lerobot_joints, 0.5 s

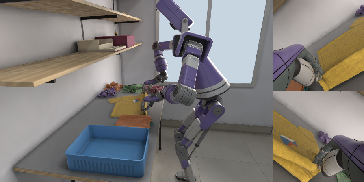R joints -66 131 16 129 -32 -75 139, 379 -233 48, 34 3 -94, 94 8 34, 0, tips 13 55 118, 24 54 124, 4 60 126, -12 53 122. L joints 40 55 -81 134 -34 -82 95, 345 155 49, 34 3 -94, -94 -8 -34, 0, tips 13 -48 121, 21 -55 125, 3 -55 126, -12 -49 122. Torso joints 452. Base. Camera 227 1278 569, 15 -94 -32, -99 -14 -3
{"right_j1.pos": -66.2, "right_j2.pos": 130.7, "right_j3.pos": 15.6, "right_j4.pos": 128.6, "right_j5.pos": -31.7, "right_j6.pos": -75.3, "right_j7.pos": 139.4, "right_grip.pos": 0, "right_thumb_x.pos": 13.1, "right_thumb_y.pos": 55.3, "right_thumb_z.pos": 117.7, "right_index_x.pos": 23.5, "right_index_y.pos": 54.2, "right_index_z.pos": 124.2, "right_middle_x.pos": 3.7, "right_middle_y.pos": 60.2, "right_middle_z.pos": 126.0, "right_ring_x.pos": -12.2, "right_ring_y.pos": 52.7, "right_ring_z.pos": 121.8, "left_j1.pos": 40.3, "left_j2.pos": 54.9, "left_j3.pos": -81.0, "left_j4.pos": 133.7, "left_j5.pos": -33.5, "left_j6.pos": -81.5, "left_j7.pos": 94.8, "left_grip.pos": 0, "left_thumb_x.pos": 13.2, "left_thumb_y.pos": -47.9, "left_thumb_z.pos": 120.9, "left_index_x.pos": 21.1, "left_index_y.pos": -55.4, "left_index_z.pos": 125.3, "left_middle_x.pos": 2.8, "left_middle_y.pos": -55.0, "left_middle_z.pos": 125.6, "left_ring_x.pos": -12.2, "left_ring_y.pos": -49.4, "left_ring_z.pos": 121.8, "t1.pos": 451.8, "forward.pos": 0.0, "left.pos": 0.0, "turn_left.pos": 0.0}

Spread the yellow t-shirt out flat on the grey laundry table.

{"right_j1.pos": -66.4, "right_j2.pos": 147.0, "right_j3.pos": 4.3, "right_j4.pos": 126.9, "right_j5.pos": -28.3, "right_j6.pos": -85.7, "right_j7.pos": 155.1, "right_grip.pos": 0, "right_thumb_x.pos": 20.1, "right_thumb_y.pos": 76.7, "right_thumb_z.pos": 103.7, "right_index_x.pos": 19.8, "right_index_y.pos": 35.6, "right_index_z.pos": 114.5, "right_middle_x.pos": 4.7, "right_middle_y.pos": 46.4, "right_middle_z.pos": 119.5, "right_ring_x.pos": -12.2, "right_ring_y.pos": 52.6, "right_ring_z.pos": 121.8, "left_j1.pos": 37.4, "left_j2.pos": 53.6, "left_j3.pos": -83.0, "left_j4.pos": 130.3, "left_j5.pos": -38.1, "left_j6.pos": -80.8, "left_j7.pos": 97.8, "left_grip.pos": 0, "left_thumb_x.pos": 20.7, "left_thumb_y.pos": -77.3, "left_thumb_z.pos": 102.7, "left_index_x.pos": 19.7, "left_index_y.pos": -31.5, "left_index_z.pos": 113.3, "left_middle_x.pos": 4.4, "left_middle_y.pos": -43.5, "left_middle_z.pos": 119.5, "left_ring_x.pos": -12.2, "left_ring_y.pos": -50.1, "left_ring_z.pos": 121.8, "t1.pos": 453.1, "forward.pos": -0.1, "left.pos": 0.1, "turn_left.pos": 0.0}
